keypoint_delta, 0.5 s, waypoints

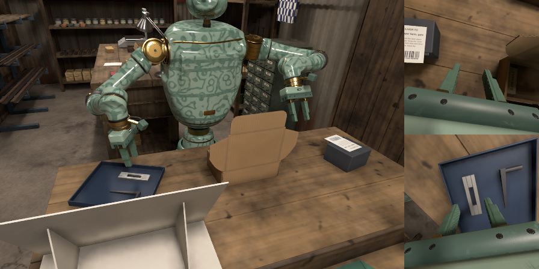R -233 494 721, 15 99 -2, -13 0 -99, 49. L 386 403 878, 18 81 -55, -95 0 -31, 44. Base. Camera 583, 1 48 88, 100 -2 0

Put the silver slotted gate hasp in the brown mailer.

R500573496497500499499499499 L500500500 B500500500
